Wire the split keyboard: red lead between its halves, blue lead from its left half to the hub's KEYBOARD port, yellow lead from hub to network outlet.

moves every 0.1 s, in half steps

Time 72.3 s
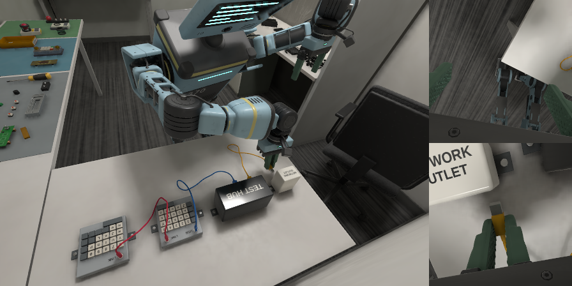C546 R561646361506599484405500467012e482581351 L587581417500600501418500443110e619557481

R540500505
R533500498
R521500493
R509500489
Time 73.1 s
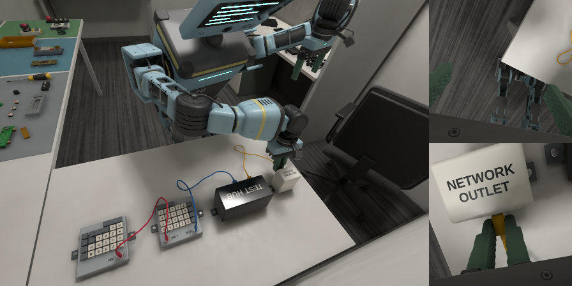C546 R568646358506598484405500468012e489583355 L587581417499600501418500443110e619557481

hold
hold
hold
R501500494
R501500490498500500500
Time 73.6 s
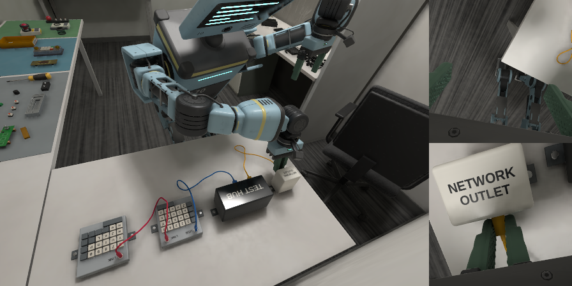C546 R568646358506598483405500468012e489583355 L587581417499600501418500443110e619557481

R504500486
R504498482
R504498482
R504498484496502499500
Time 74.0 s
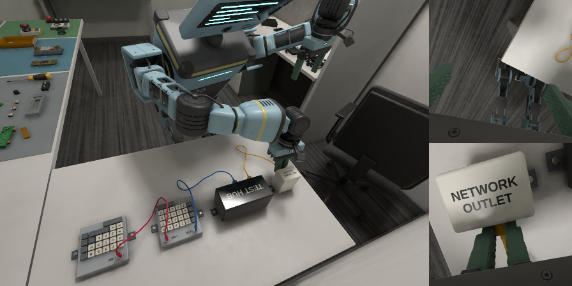C546 R569646356505599484405500467012e489583355 L586581418500600501418500443110e619557481

hold
hold
hold
R504498488496500498500
R501498492498500498500
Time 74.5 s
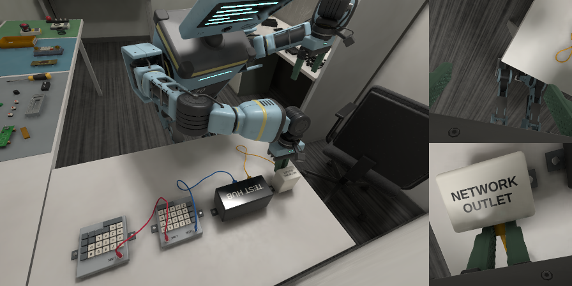C546 R569646356505599484406500467012e490583356 L586581418500600501418500443110e619557481

R500500498500502498500
R498500502
hold
hold
hold
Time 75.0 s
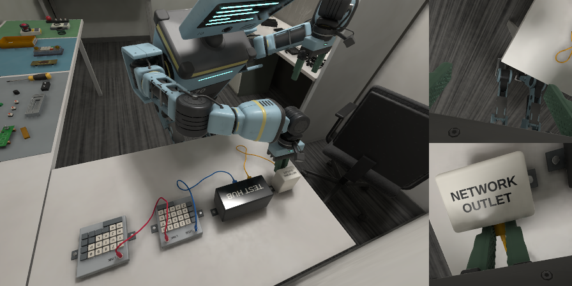C546 R569646356506598483405501468012e489583355 L587581417499600501418500443110e619557481

R498500502502500502519
hold
hold
hold
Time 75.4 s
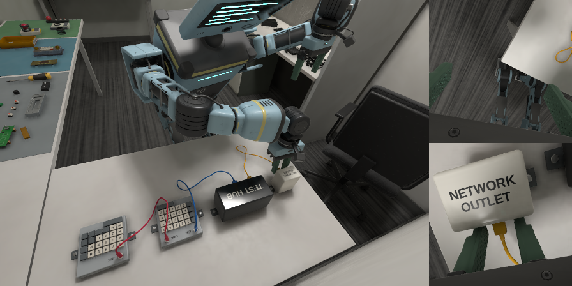C546 R568646356505599484405500468031e489583355 L586581417500600501418500443110e619557481

R500496502
R499490506
R496480512
R491468519
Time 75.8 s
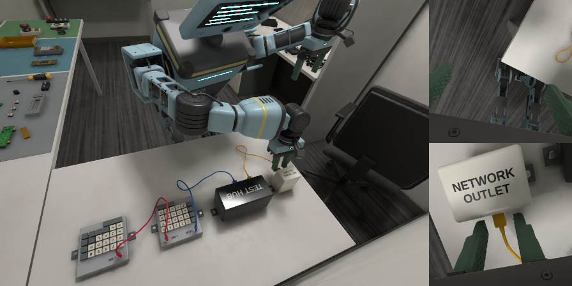C546 R568643358505599484405500468031e489582355 L587581417499600501418500443110e619557481

R489450523500500500511
R491434525
R491426525500500500511e493452507
R491424523
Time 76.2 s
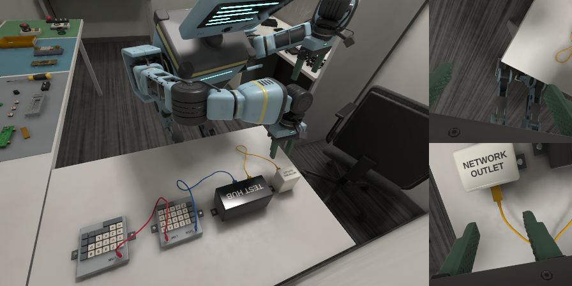C546 R566629363506599484405500468052e487574356 L587581417499600501418500443110e619557481

R493434519500500500503
R496456514
R497478508
R500492502
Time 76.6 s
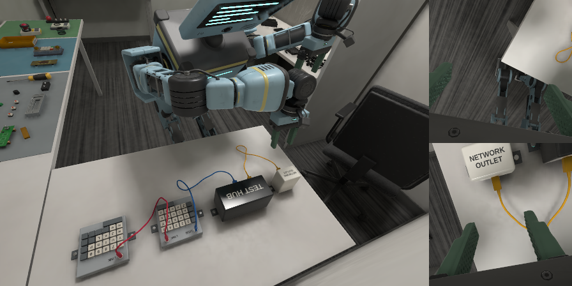C546 R565621366506599484405500468055e487569357 L587581417499600501418500443110e619557481

R500498500
hold
hold
hold
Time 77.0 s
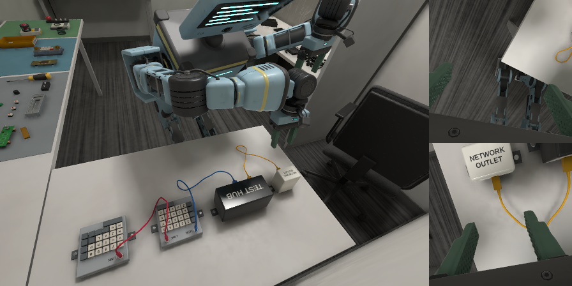C546 R565621366506599484405500468055e487569357 L586581417499600501418500443110e619557481

hold
hold
hold
hold
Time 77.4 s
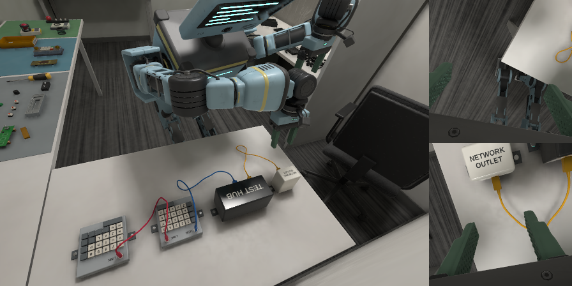C546 R565621366506599484405500468055e487569357 L586581417499600501418500443110e619557481

done
